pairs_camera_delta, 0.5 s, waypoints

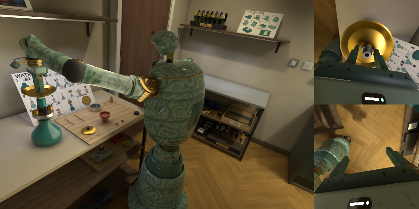R 254 -178 1655, -13 89 44, 54 -31 78, 110. L -585 -80 893, -13 89 44, -77 -37 52, 44. Base. Camera 716, 13 -89 -44

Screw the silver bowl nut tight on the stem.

R: position x=+0 y=+0 z=+0 | L: position x=+0 y=+0 z=+0 rotation rx=-0.1 ry=+0.8 rz=+0.4 grip=-44 | base forward=+0 left=+0 turn_left=+0.0
